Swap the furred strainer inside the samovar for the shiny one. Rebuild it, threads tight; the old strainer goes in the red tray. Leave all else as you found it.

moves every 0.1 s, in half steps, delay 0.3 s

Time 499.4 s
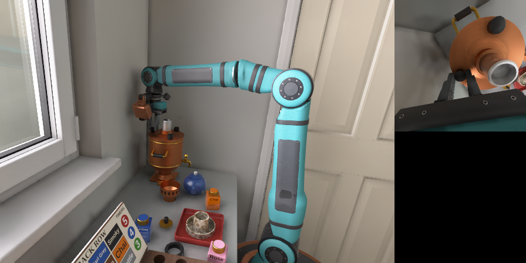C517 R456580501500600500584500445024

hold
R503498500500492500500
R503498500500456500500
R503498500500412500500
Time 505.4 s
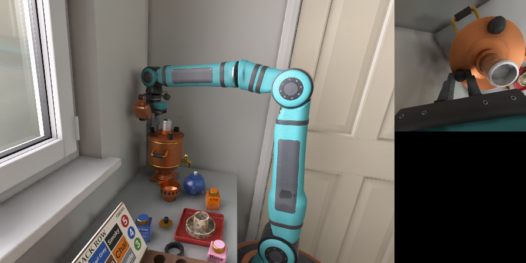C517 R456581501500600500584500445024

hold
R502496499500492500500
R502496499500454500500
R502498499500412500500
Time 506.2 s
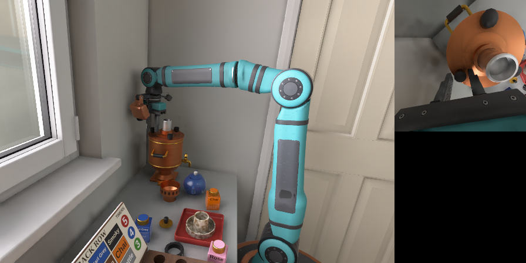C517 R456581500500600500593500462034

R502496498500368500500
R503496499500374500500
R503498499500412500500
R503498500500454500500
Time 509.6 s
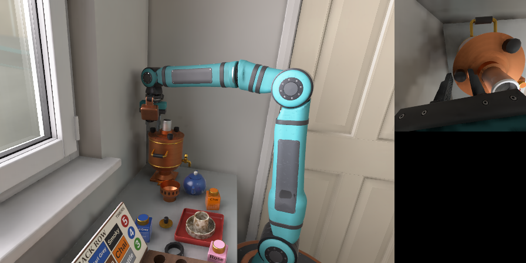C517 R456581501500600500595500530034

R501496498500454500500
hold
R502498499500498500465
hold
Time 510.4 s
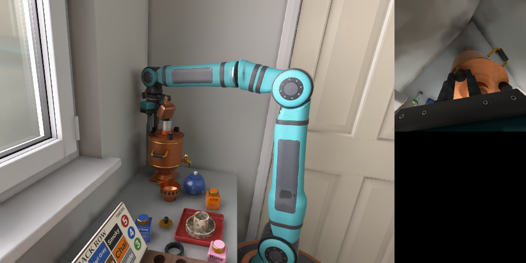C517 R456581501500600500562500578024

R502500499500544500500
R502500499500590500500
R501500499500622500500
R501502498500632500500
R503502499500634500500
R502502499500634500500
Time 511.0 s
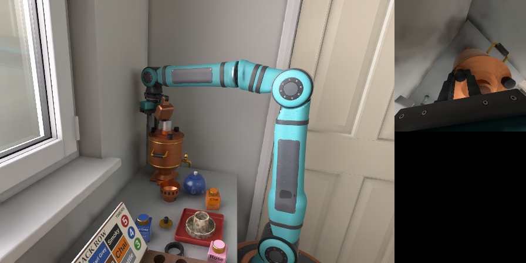C517 R456581501500600500583500556024

R502502498500634500500
R502502498500626500500
R502502499500590500500
R502502499500548500510
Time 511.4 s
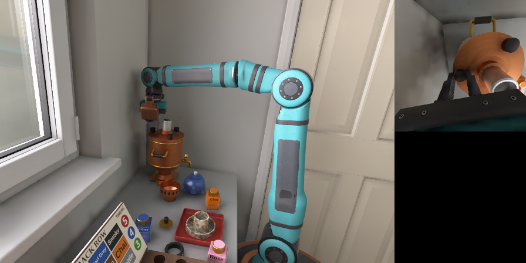C517 R456581501500600500598500479024

hold
hold
hold
R502496499500492500500
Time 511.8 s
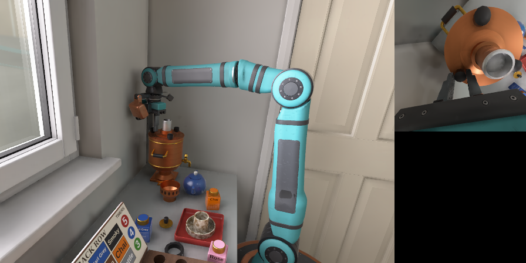C517 R456581501500600500577500436034

R502498499500456500500
R502498499500412500500
R503496500500382500500
R502496499500370500500
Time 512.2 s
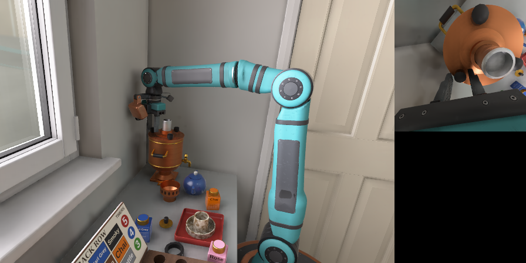C517 R456581501500600500578500437034

R502496499500368500500
R502496500500368500500
R502496500500368500500
R503496499500374500500
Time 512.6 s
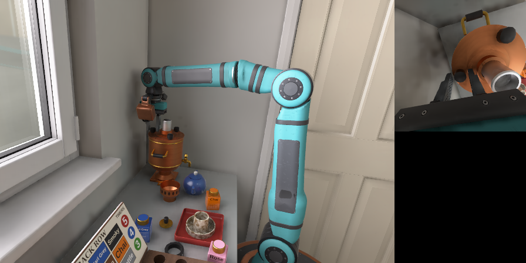C517 R456581501500600500600500501034

R503496499500412500500
R501496498500454500500
hold
R502498499500498500465
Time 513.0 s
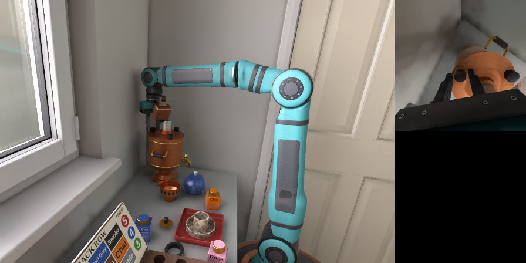C517 R456581501500600500571500571034

hold
R503500500
hold
hold
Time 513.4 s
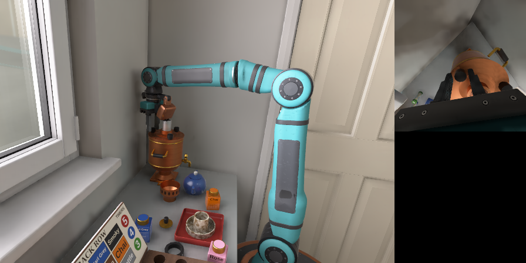C517 R456581501500600500562500579025

hold
R502500499500544500500
R502500499500590500500
R501500499500622500500
R501502498500632500500
R503502499500634500500
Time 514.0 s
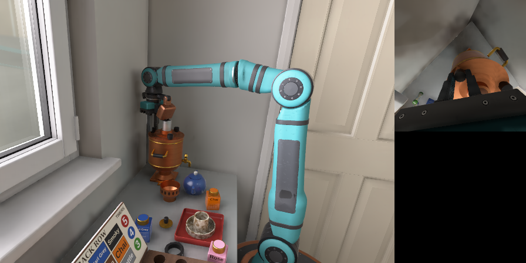C517 R456581501500600500572500570024

R502502499500634500500
R502502498500634500500
R502502500500626500500
R502502499500590500500
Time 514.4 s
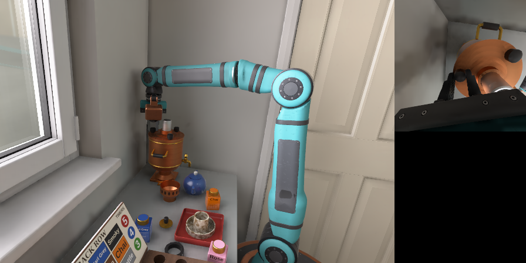C517 R456581501500600500600500499024

R502502499500548500510
hold
hold
hold
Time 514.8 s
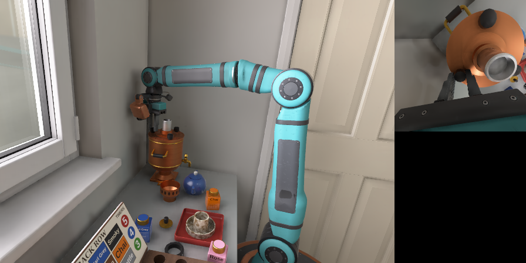C517 R456581501500600500577500436028

R502496499500492500500
R502498499500456500500
R502498499500412500500
R503496500500382500500
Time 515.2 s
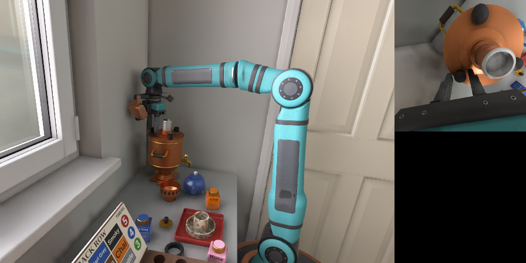C517 R456581501500600500577500436034

R503496501500370500500
R502496499500368500500
R502496500500368500500
R502496498500368500500
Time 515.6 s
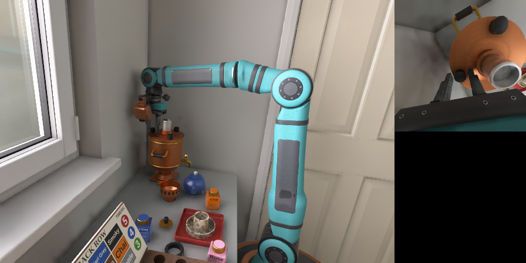C517 R456581501500600500598500481034

R503496499500374500500
R503496499500412500500
R501496498500454500500
hold
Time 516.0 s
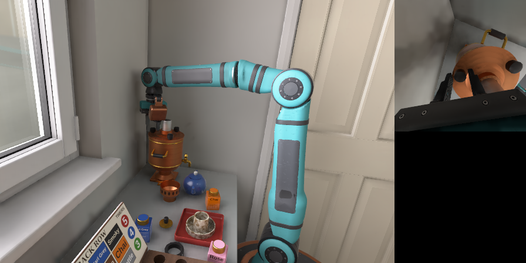C517 R456581501500600500582500557034

R502498499500498500465
hold
R503500500
hold
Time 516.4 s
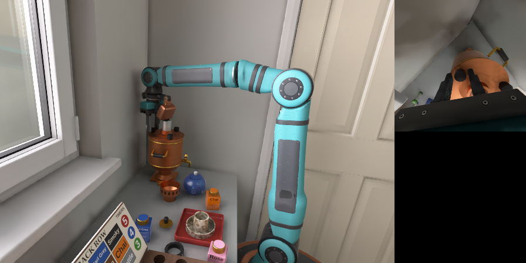C517 R456581500500600500562500579034

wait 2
R502500499500544500500
R502500499500590500500
R501502499500622500500
R501502498500632500500
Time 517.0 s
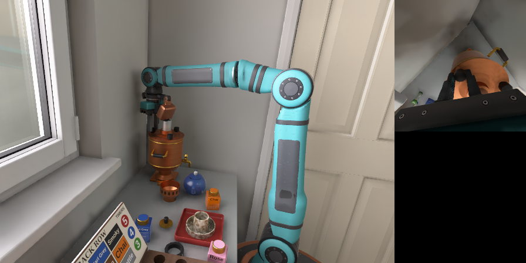C517 R456581501500600500566500575024

R503502499500634500500
R502502499500634500500
R502502500500634500500
R502502500500626500500
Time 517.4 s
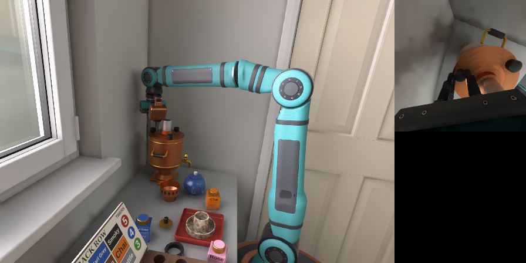C517 R456581501500600500598500519024

R502502499500590500500
R502502499500548500510
hold
R502500499500496500500
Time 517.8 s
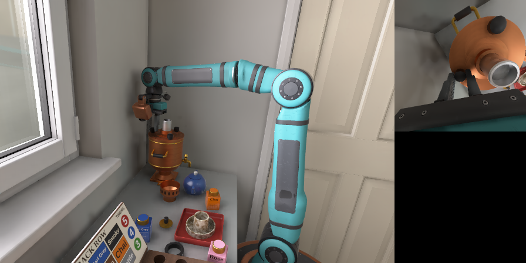C517 R456581501500600500584500445024

R503496500500456500500
R503496500500412500500
R503496500500382500500
R502496499500370500500
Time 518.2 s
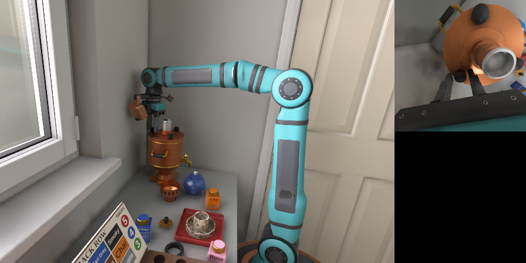C517 R456582501500600500578500437034

R502496499500368500500
R502496498500368500500
R502496498500368500500
R503496499500374500500
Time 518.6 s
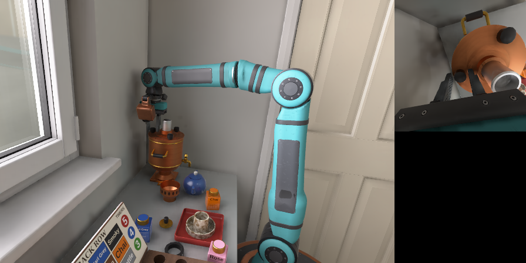C517 R456581501500600500599500511034

R502498501500412500500
R502498501500454500500
R501498499
R502498499500498500465
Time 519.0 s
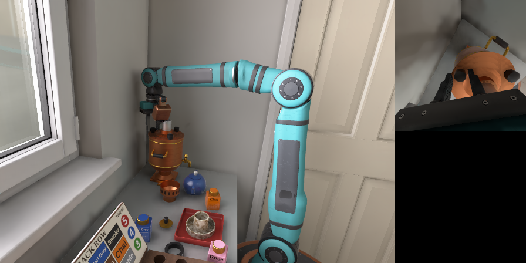C517 R456581500500600500571500571034

hold
hold
hold
hold
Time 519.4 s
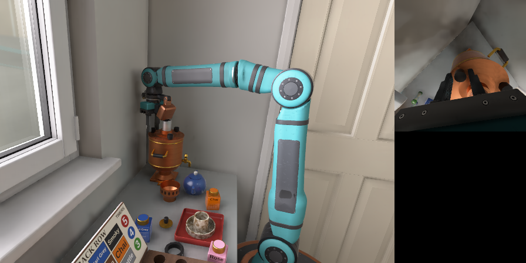C517 R456581501500600500562500579025

hold
R502500499500544500500
R502500499500586500500
R501500499500618500500
R501502498500626500500
R503502499500628500500
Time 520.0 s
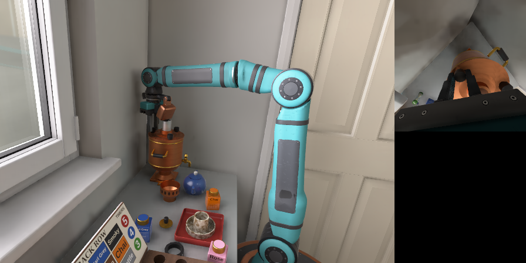C517 R456581501500600500572500570024

R503502499500620500500
R502502500500586500500
R502502500500544500510
R502502500500516500500
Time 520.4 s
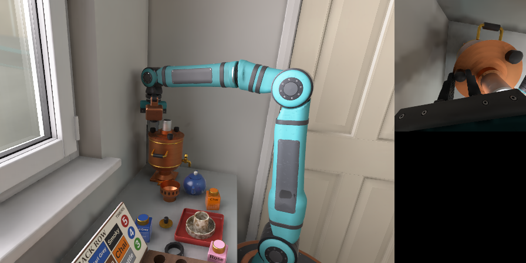C517 R456581501500600500600500503024

hold
hold
R502496499500492500500
R502496499500460500500
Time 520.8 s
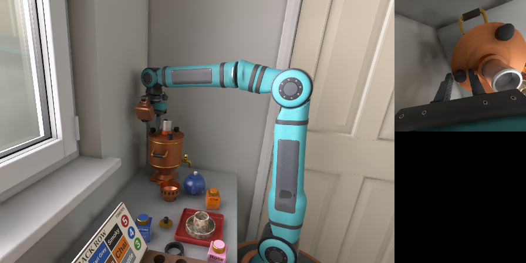C517 R456582501500600500597500474034

R502496500500422500500
R502496500500394502500
R502496498500390500500
R502496498500422500500
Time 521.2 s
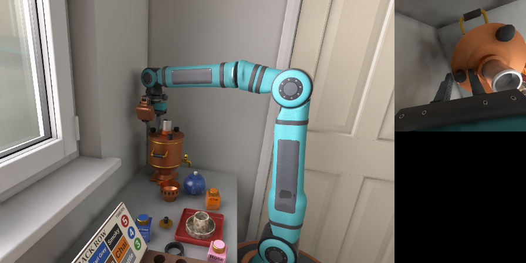C517 R456582501500600500599500487034

R502496499500460500500
hold
R503498499500498500465
hold
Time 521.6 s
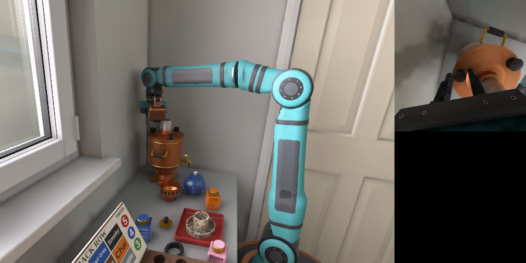C517 R456581500500600500591500542034

hold
hold
hold
hold
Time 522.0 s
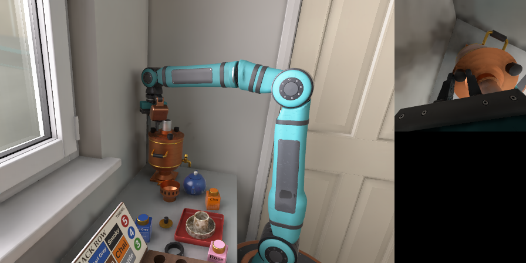C517 R456581500500600500590500544025

R502500501500536500500
R502500501500572500500
R502500501500598500500
R502500501500598500500
R502500500500570500500
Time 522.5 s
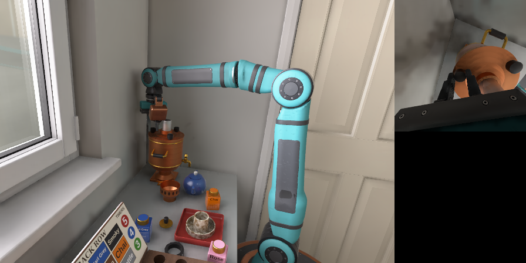C517 R456581500500600500596500528025

R502500500500538500500
hold
hold
hold
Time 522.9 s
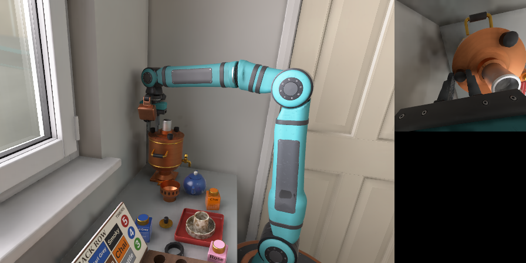C517 R456581501500600500599500485025

R502500500500502500510
hold
hold
hold
R502492498
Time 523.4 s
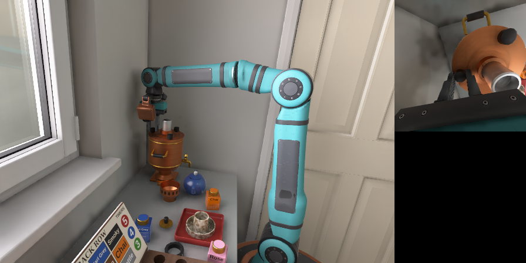C517 R456581501500600500599500483034

R502468498500504500500
R503440495500506500500
R508414486500518500500
R513404471500530502500
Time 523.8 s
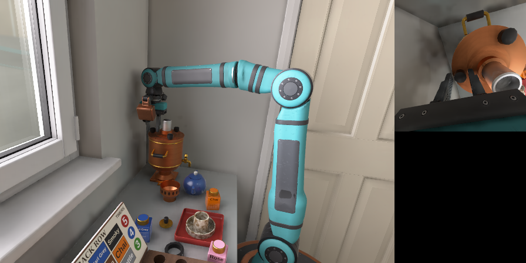C517 R456580501500600500598500482035

R520418444500544500500
R528444420500552500500
R537478394500564500500
R543506376500576500500
